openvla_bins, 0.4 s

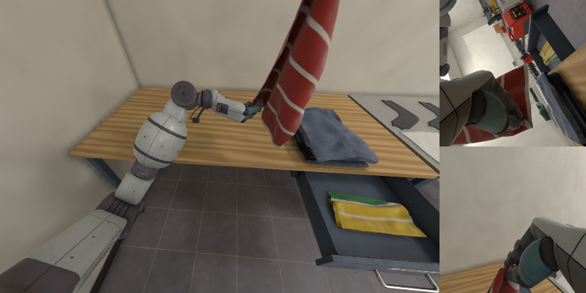R 214 -355 242, -5 16 99, 69 -71 15, 0, tips 19 44 154, 31 61 154, 6 64 156. L 131 -150 546, 81 -31 51, -58 -58 57, 0, tips 21 -51 154, 35 -63 155, 5 -63 155. Base. Head 5 45. Camera 1328, 0 -71 -71

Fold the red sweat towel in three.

129 131 130 126 124 127 0 128 128 128 128 128 128 128 128 128 119 128 125 125 127 133 0 128 128 128 128 128 128 128 128 128 128 128 128 128 128
